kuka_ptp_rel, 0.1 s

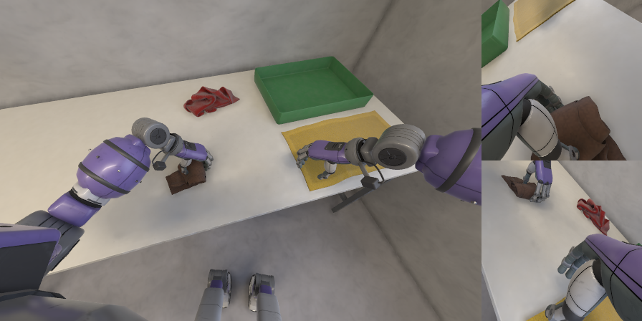R joints 87 70 -97 118 72 -33 -4, 398 -188 101, 0 0 -100, 57 82 0, 51, tips 15 14 124, 21 80 125, 4 80 125, -12 80 121. L joints 32 38 -25 103 56 -76 -36, 410 191 24, -8 16 -98, -44 88 18, 56, tips 15 -10 124, 21 -81 125, 4 -82 125, -13 -82 121. Torso joints 488. Base. Head 5 58. Camera 124 6 565, 53 5 -85, 9 -100 0

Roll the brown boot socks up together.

R: GRIP(50.7)
L: PTP_REL {A1 -0.57, A2 0.39, A3 0.44, A4 0.15, A5 0.53, A6 0.55, A7 -0.48}
L: GRIP(48.5)
L: SET_index({index_x 0.0, index_y 1.6, index_z 0.0})
L: SET_middle({middle_x 0.0, middle_y 1.5, middle_z 0.0})
L: SET_ring({ring_x 0.0, ring_y 1.5, ring_z 0.0})
